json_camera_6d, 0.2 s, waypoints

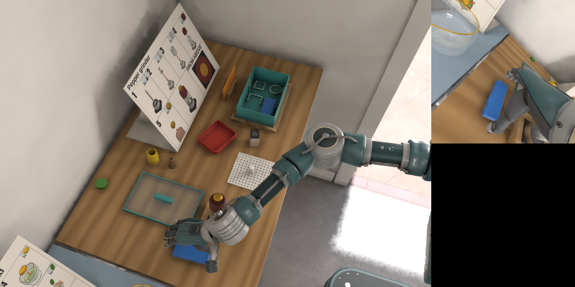R -70 300 1208, 0 57 82, -96 -22 15, 96, tips 15 -21 118, 21 115 119, 4 115 120, -12 116 117, -28 112 96. Base. Camera 1205, 0 -57 -82
{"arm": {"position": [-0.070, 0.300, 1.208], "rotation": [-0.269, 0.791, -0.549, -0.963, -0.221, 0.153], "gripper": 0.096, "thumb": [0.015, -0.021, 0.118], "index": [0.021, 0.115, 0.119], "middle": [0.004, 0.115, 0.120], "ring": [-0.012, 0.116, 0.117], "little": [-0.028, 0.112, 0.096]}, "base": [0.000, 0.000, 0.000]}

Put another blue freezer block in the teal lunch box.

{"arm": {"position": [-0.069, 0.309, 1.222], "rotation": [-0.277, 0.788, -0.550, -0.961, -0.232, 0.152], "gripper": 0.096, "thumb": [0.015, -0.017, 0.121], "index": [0.021, 0.109, 0.122], "middle": [0.004, 0.110, 0.123], "ring": [-0.012, 0.110, 0.120], "little": [-0.028, 0.106, 0.101]}, "base": [0.000, 0.000, 0.000]}
